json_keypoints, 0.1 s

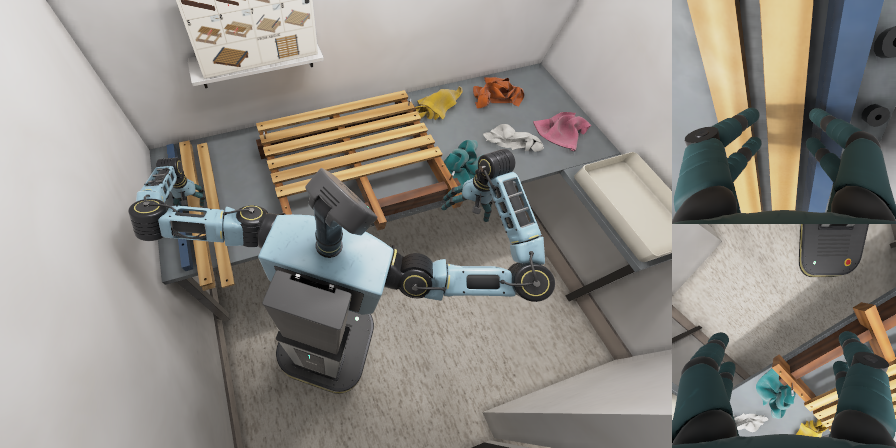R 362 -349 316, 0 0 -100, 0 100 0, 112, tips 19 -66 131, 19 66 131, -19 66 131, -19 -66 131. L 231 635 52, 0 0 -100, -58 81 0, 51, tips 18 34 131, 19 -34 131, -19 -34 131, -19 34 131. Base. Camera -299 -115 1245, 45 13 -88, 30 -95 2
{"right": {"points": [361.7, -349.0, 435.5, 362.1, -414.7, 315.4, 362.1, -283.0, 315.6], "thumb": [18.6, -65.9, 131.2], "index": [18.6, 65.7, 131.2], "middle": [-18.6, 65.7, 131.2], "ring": [-18.6, -65.7, 131.2]}, "left": {"points": [231.1, 635.2, 171.9, 210.1, 664.0, 51.9, 251.8, 605.9, 51.9], "thumb": [18.4, 34.1, 131.2], "index": [18.6, -33.5, 130.8], "middle": [-18.6, -34.1, 131.1], "ring": [-18.6, 33.9, 131.1]}, "base": [0.0, 0.0, 0.000]}

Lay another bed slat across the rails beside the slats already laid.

{"right": {"points": [362.0, -349.0, 435.5, 362.2, -414.6, 315.4, 362.2, -282.9, 315.6]}, "left": {"points": [232.1, 634.7, 150.2, 211.0, 663.6, 30.2, 253.0, 605.2, 30.2], "thumb": [18.4, 34.3, 131.2], "index": [18.6, -33.9, 130.9], "middle": [-18.6, -33.7, 131.3], "ring": [-18.6, 34.3, 131.1]}}
